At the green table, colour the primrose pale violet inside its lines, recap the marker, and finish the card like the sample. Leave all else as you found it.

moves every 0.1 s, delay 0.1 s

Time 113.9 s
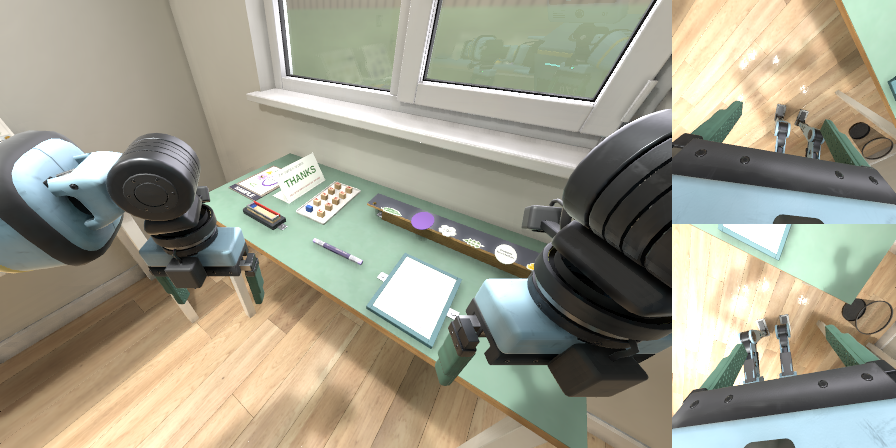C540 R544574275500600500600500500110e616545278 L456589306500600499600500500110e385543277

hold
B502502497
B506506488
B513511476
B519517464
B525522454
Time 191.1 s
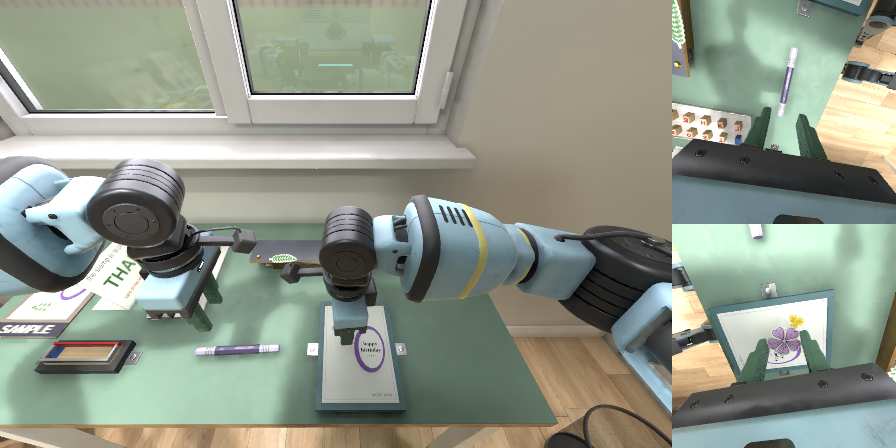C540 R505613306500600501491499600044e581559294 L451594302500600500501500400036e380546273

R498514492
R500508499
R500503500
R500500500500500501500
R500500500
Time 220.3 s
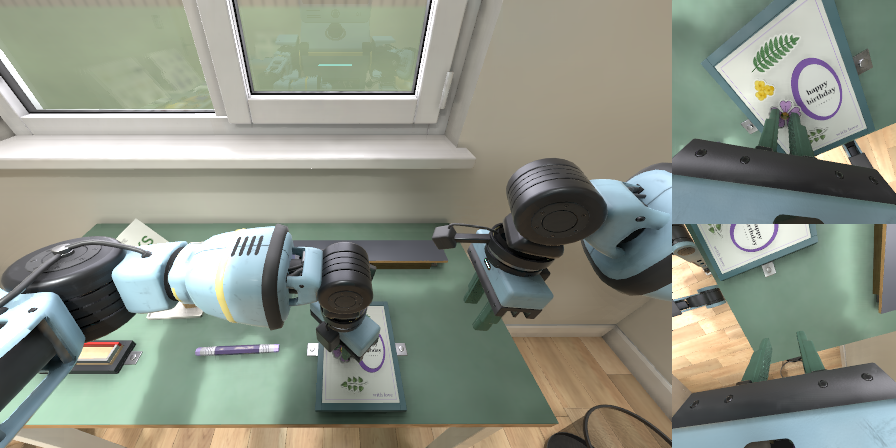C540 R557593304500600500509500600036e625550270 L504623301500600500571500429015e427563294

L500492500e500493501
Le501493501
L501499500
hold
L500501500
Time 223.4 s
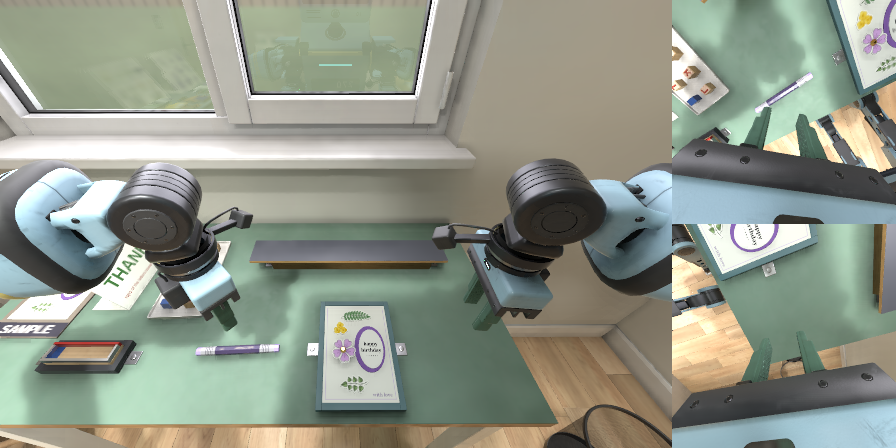C540 R557594304500600500509500600036e625550270 L454595302501600501571500430036e383548276

L494499500
L498499500
hold
hold
hold
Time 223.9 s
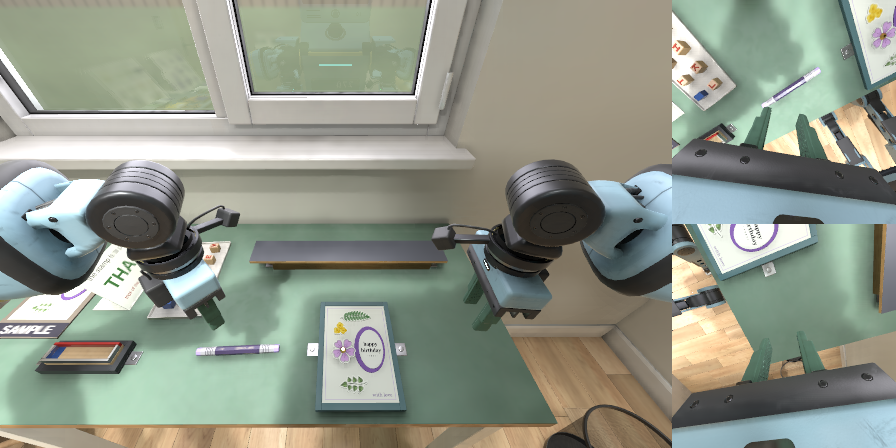C540 R557594304500600500509500600036e625550270 L451594302500600500571500430036e380548273

hold
hold
hold
hold
hold
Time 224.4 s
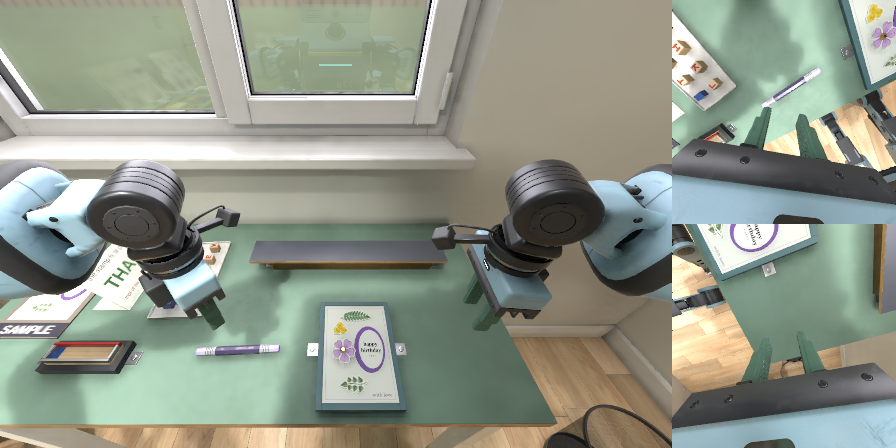C540 R557594304500600500509500600036e625550270 L451594302500600500571500430036e380548273

done
